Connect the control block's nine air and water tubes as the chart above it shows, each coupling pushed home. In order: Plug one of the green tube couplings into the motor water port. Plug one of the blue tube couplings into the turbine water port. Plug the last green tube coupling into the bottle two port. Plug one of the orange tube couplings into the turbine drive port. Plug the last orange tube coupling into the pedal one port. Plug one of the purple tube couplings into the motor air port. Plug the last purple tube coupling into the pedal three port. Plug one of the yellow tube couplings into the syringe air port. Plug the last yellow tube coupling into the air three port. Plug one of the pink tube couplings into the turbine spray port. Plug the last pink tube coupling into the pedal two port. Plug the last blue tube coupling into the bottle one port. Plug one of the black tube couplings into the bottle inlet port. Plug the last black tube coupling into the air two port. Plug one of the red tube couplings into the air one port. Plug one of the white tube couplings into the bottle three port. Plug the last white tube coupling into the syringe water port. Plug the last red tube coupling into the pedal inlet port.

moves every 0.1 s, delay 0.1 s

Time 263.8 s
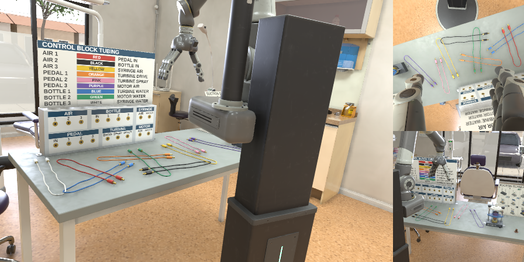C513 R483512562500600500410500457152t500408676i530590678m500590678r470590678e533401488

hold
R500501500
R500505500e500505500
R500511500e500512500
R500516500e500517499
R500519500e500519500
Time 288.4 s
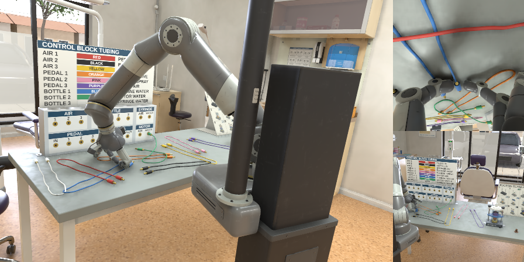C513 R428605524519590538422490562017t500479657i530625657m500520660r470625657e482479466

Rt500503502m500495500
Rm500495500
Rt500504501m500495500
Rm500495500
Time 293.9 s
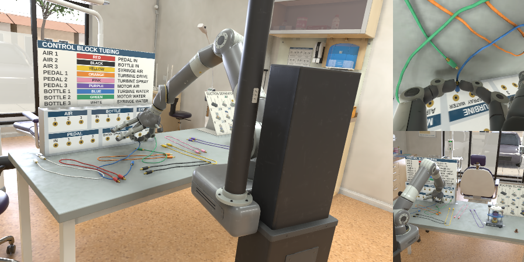C513 R433595580452587513433474430005t500483659i530626655m500511661r470626656e527479516

hold
R498500503499501499500
R495499505498502499500
R491499508498502498500
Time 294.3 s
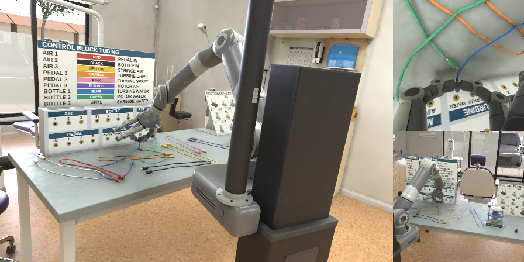C513 R433594581453587513433474431005t500483659i530626655m500511661r470626656e525480516

R489499511497503497500
R488500511497503497500
R489500511498503498500
R492500509499502499500
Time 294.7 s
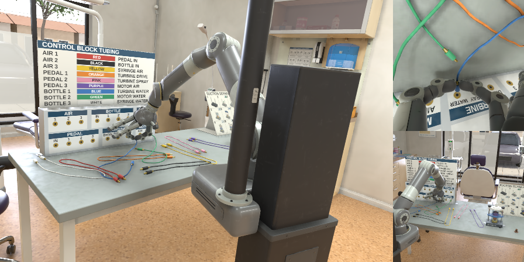C513 R428594585457590511429474435005t500483659i530626655m500511661r470626656e518484517

R493501506
R495502505
R495501505
R495500504500499500500
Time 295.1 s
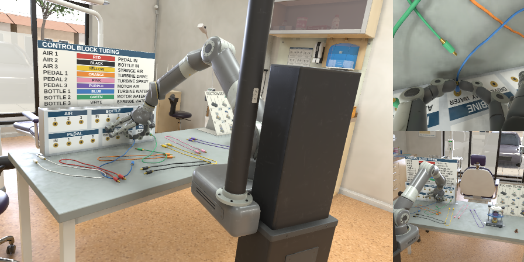C513 R425595588458590511428474436005t500483659i530626655m500511661r470626655e516487519

R494499505501499500500
R492499506501499500500
R491499506500499500500r500498502
R490499507500499500500r500497503
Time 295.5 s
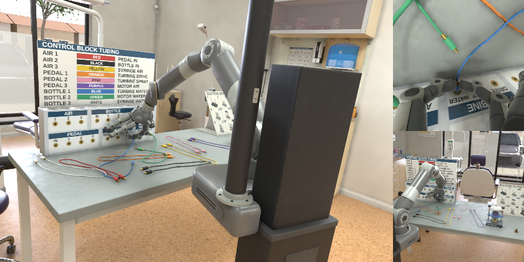C513 R424595589457590509431474433005t500483659i530626655m500511661r470626655e516489520

R489499508r500495505
R489499509501501500500
R489499509
Rr500504496
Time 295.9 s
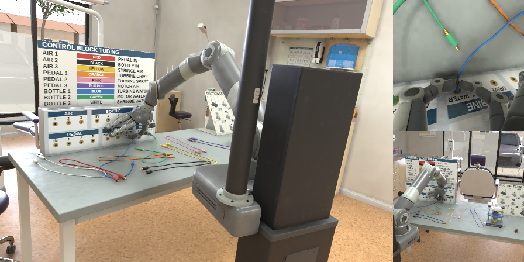C513 R423595590455589509435474429005t500483659i530626655m500511661r470625657e517490522

Rr500505495
hold
Rr500505495
Rr500505495
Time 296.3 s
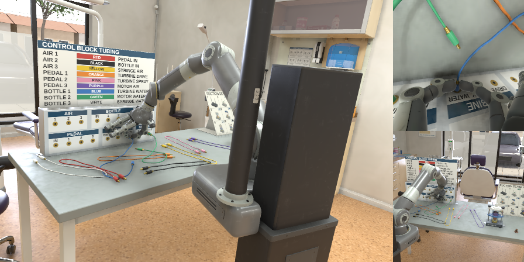C513 R423595590455589509434474429005t500483659i530626655m500511661r470627655e516490522

R492499505
R494500504
R495500504
R497500503
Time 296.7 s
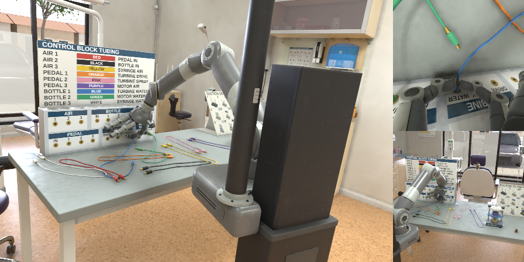C513 R423595590456589510434475429005t500483659i530626655m500511661r470628654e516490521

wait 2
Rt500513492m500479486r500499501
Rt500504498m500492496
Rt500499500m500501500r500500501
Rt500498500m500502500
